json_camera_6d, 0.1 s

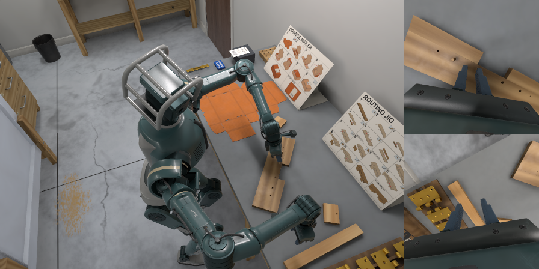R 331 354 1014, 9 65 76, -14 -74 66, 41. L 364 107 1357, 35 64 68, -13 75 -65, 19. Base. Camera 1176, -8 -65 -76
{"right": {"position": [0.331, 0.354, 1.014], "rotation": [-0.987, 0.161, -0.027, -0.139, -0.743, 0.655], "gripper": 0.041}, "left": {"position": [0.364, 0.107, 1.357], "rotation": [0.926, -0.142, -0.349, -0.129, 0.751, -0.647], "gripper": 0.019}, "base": [0.000, 0.000, 0.000]}

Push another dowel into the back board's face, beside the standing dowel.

{"right": {"position": [0.334, 0.355, 1.015], "rotation": [-0.987, 0.158, -0.029, -0.139, -0.744, 0.654], "gripper": 0.041}, "left": {"position": [0.365, 0.112, 1.363], "rotation": [0.933, -0.130, -0.336, -0.124, 0.760, -0.638], "gripper": 0.020}, "base": [0.000, 0.000, 0.000]}
